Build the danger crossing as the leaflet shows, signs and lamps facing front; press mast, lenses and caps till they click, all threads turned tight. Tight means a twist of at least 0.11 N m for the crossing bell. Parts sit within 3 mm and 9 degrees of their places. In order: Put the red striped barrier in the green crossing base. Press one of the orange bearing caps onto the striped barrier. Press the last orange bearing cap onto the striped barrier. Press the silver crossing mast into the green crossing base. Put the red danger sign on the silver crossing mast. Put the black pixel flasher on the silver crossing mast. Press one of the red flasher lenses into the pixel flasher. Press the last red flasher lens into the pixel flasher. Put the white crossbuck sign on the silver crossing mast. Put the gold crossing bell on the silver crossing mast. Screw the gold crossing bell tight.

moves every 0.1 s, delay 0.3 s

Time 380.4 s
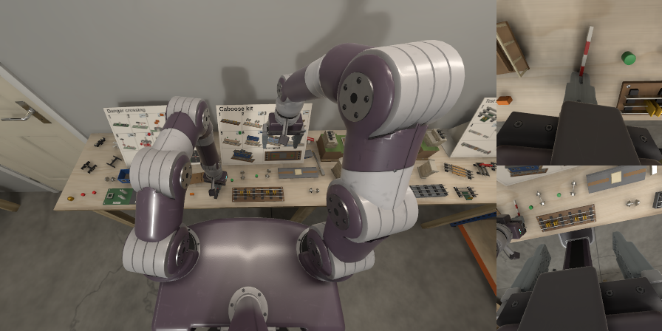C561 R523637342500600501600500501094e537538288 L460716336500600500598500482003e460590327 E500560

Re500500501 L497481499500501499500e494484487
Re499500501 L483477496500507499500e481480484
L467477494500514499500
L458479493500517499500
L454481492500518500500
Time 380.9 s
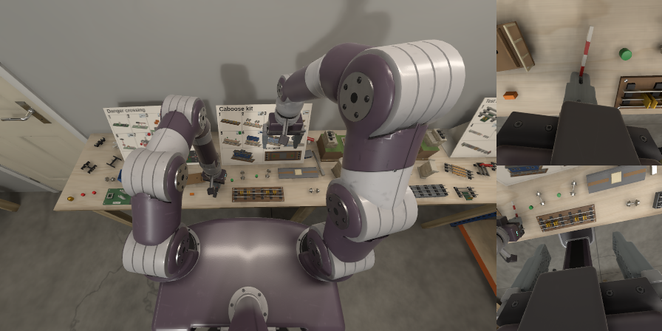C561 R523637341500600501600500501094e537538288 L457710336501600500597499477003e456584322 E500560

L453484491500519502500
L453486492500519503500
L453488493499519503500
L452489493499519503500
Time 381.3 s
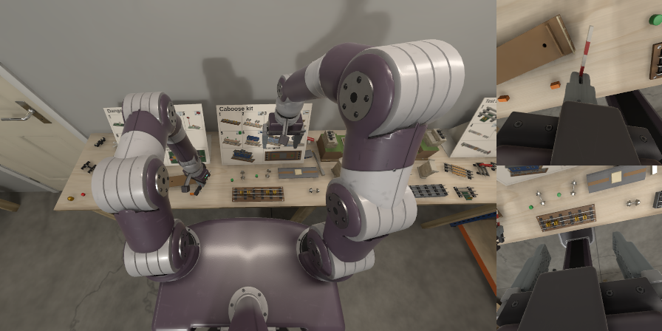C561 R523637342500600501600500501094e537538288 L439702333502600501588499452003e441577316 E500560

L451492493499519502500
L450494494498519502500
L451496494498518503500
L451497495498519503500
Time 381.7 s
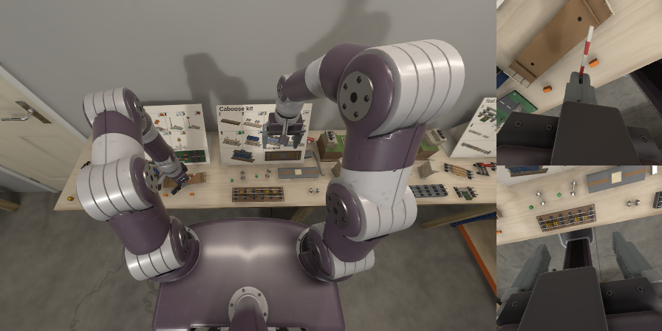C561 R523637342500600501600500501094e537538288 L418697329499600500571501429003e427573312 E500560

L451498495497519502500
L451500495497519501500
L451501495498519501500
L450501495499519500500
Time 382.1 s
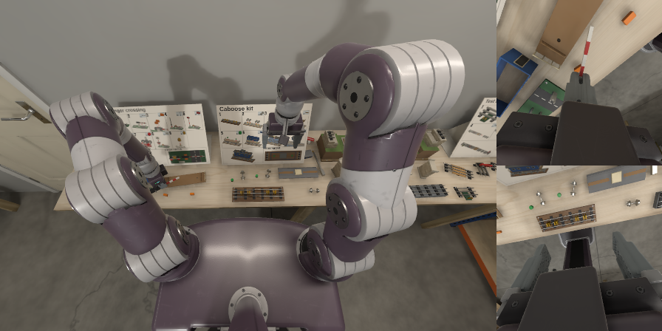C561 R523637342500600501600500501094e537538288 L397696327497600497549499413003e415574308 E500560

L451501495499519499500
L452501495500519499500
L458504495501517499500
L466509496502513498500
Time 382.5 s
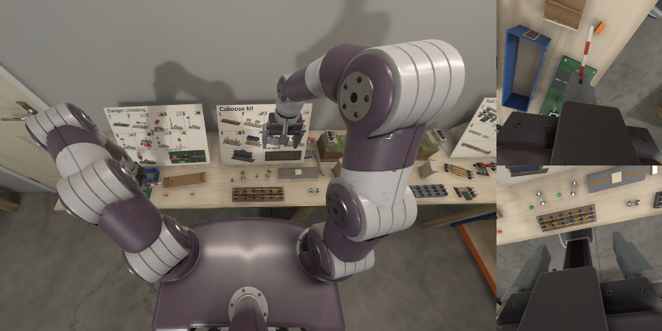C561 R523637342500600501600500501094e537538288 L376697324497600496523496403003e403579304 E500560

L479512498503508499500
L491513499503504499500
L499509500
L501502499501500500500
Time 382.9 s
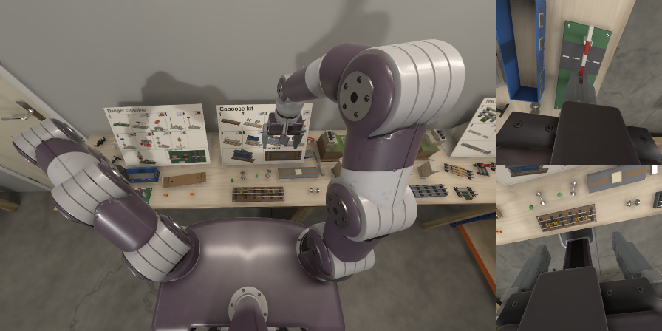C561 R524637342500600501600500501094e538538288 L362701323500600498503498400003e394586301 E500560

L501499499
hold
hold
L500501498500500501500
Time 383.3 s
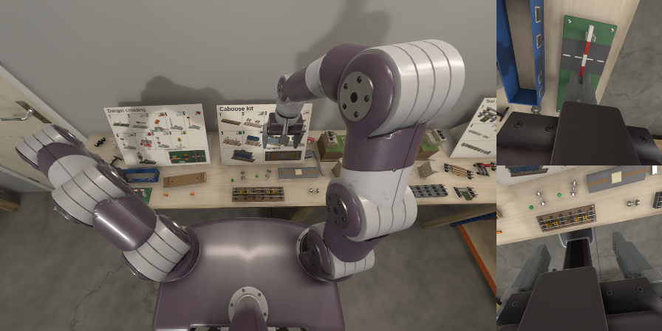C561 R524637342500600501600500501094e537538288 L361703323500600500502500400003e393588300 E500560

L500504496
L500504495500500502500
L500504496
L500505498
L500506499
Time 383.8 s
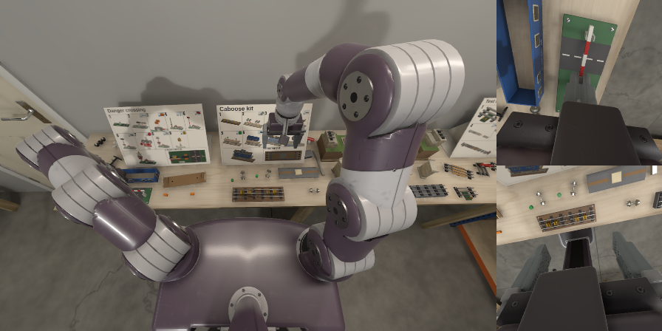C561 R524637342500600501600500501094e537538288 L361705322500600500502500400003e393589300 E500560

L500506499
L501505499
L501503499
hold
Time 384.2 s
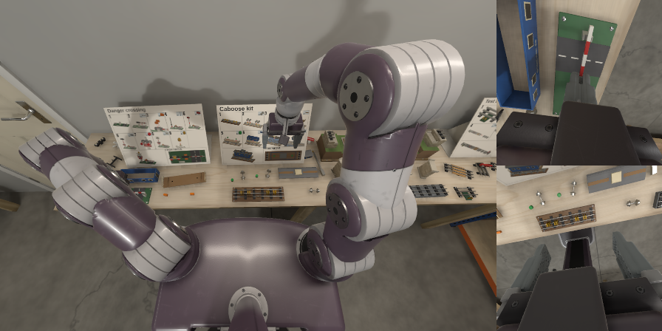C561 R523637342500600501600500501094e537538288 L361707322498600500502500400003e392591301 E500560

L501499499
hold
hold
hold
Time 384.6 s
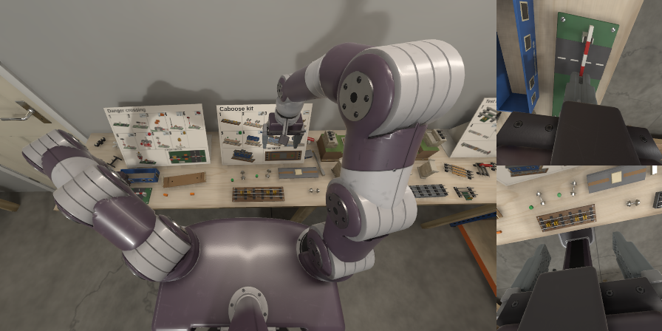C561 R524637342500600501600500501094e537538288 L361709321498600500502500400003e392592301 E500560

hold
hold
L502498499
hold
hold
hold
L501499499500500500513
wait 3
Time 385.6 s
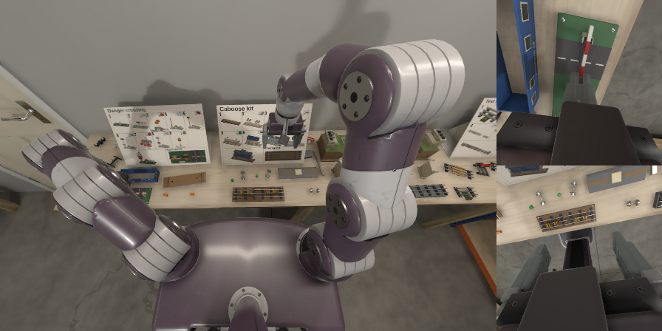C561 R524637342500600501600500501094e538538288 L361709322498600500502500400003e392592301 E500560

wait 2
L502489499500499501500
L505480499500497501500
L514481500500491500500
L524488500500485499500
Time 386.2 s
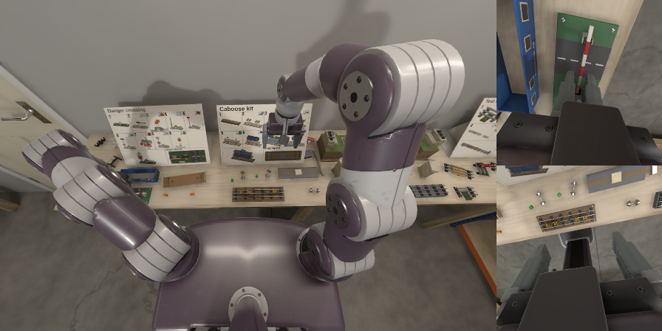C561 R524637342500600501600500501094e538538288 L361709321498600500502500400016e393591301 E500560

L529494500501482499500
L530497500501481500500
L530498500500480499500
L530498500500480499500
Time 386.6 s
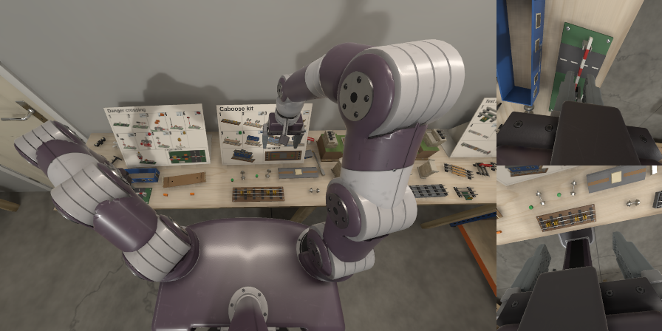C561 R524637342500600501600500501094e537538288 L368702322498600500518501402016e397583302 E500560

L530498500500481499500
L530498499500481499504
L530498500501481499500
L530498500500481499500
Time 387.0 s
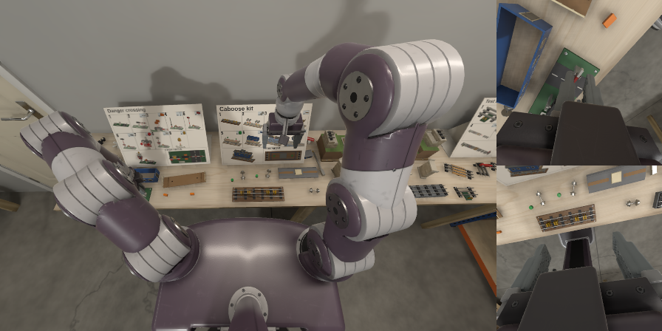C561 R523637342500600501600500501094e537538288 L381702323498600500546501411016e403580304 E500560

L529497500500481499500
L530498499500480499504
L529498500500480500500
L529498500500481500500
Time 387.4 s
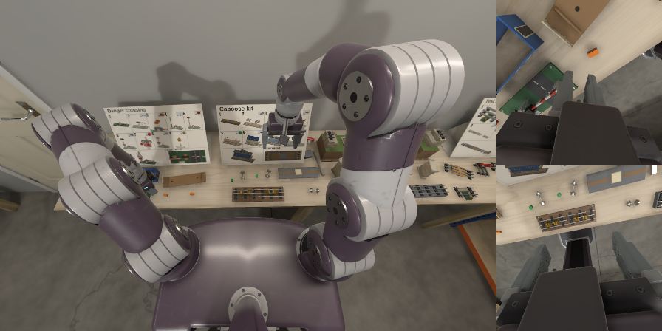C561 R523637342500600501600500501094e537538288 L393701323499600500570501428020e410577307 E500560

L530497500500481499500
L530498499500481499504
L530498500500481500500
L530498500500480500500
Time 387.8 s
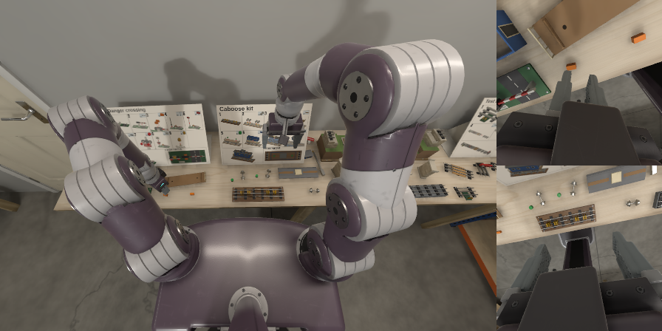C561 R523637342500600501600500501094e537538288 L405701324499600500588501452024e417575310 E500560

L529498500500480499500
L529499499500481499504
Re500500501 L528505500500482500500e521506504
Re500500501 L524512500500484500506e520513501
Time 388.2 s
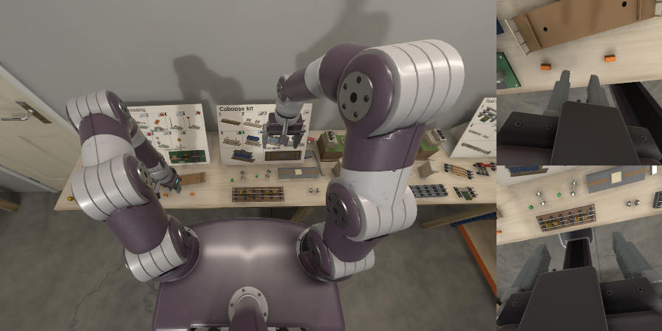C561 R523637342500600501600500501094e537538288 L418700325499600500598501479028e426574313 E500560

Re501500501 L515515500500490500500e513517499
Re501500501 L506514500500496500500e506516499
L501509500e501510499
Le500504500
